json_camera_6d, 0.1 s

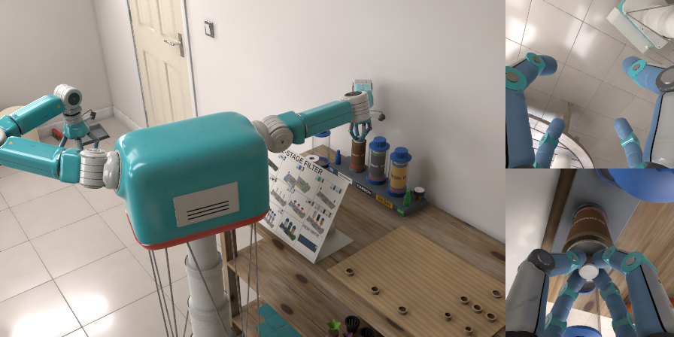R 431 -127 2243, 5 85 52, -97 16 -17, 12, tips 0 -14 122, 13 0 122, 0 12 122, -13 0 122. L -585 -50 1897, 4 85 52, 95 -19 23, 80, tips 0 46 123, 47 0 123, 0 -47 123, -46 0 123. Base. Camera 1259, -5 -85 -52
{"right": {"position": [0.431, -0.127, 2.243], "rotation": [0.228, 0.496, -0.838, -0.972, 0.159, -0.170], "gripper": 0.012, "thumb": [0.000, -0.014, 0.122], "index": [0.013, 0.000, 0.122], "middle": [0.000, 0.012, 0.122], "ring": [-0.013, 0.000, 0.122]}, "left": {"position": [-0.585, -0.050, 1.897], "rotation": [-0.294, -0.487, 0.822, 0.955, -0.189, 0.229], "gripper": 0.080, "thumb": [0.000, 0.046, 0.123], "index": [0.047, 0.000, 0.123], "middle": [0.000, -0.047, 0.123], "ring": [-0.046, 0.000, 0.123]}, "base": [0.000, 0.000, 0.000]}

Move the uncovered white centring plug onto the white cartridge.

{"right": {"position": [0.431, -0.127, 2.243], "rotation": [0.228, 0.497, -0.838, -0.972, 0.159, -0.170], "gripper": 0.000, "thumb": [0.000, 0.008, 0.107], "index": [-0.019, 0.000, 0.097], "middle": [0.000, -0.019, 0.097], "ring": [0.019, 0.000, 0.097]}, "left": {"position": [-0.585, -0.050, 1.897], "rotation": [-0.294, -0.487, 0.822, 0.955, -0.189, 0.229], "gripper": 0.080, "thumb": [0.000, 0.046, 0.123], "index": [0.047, 0.000, 0.123], "middle": [0.000, -0.047, 0.123], "ring": [-0.046, 0.000, 0.123]}, "base": [0.000, 0.000, 0.000]}
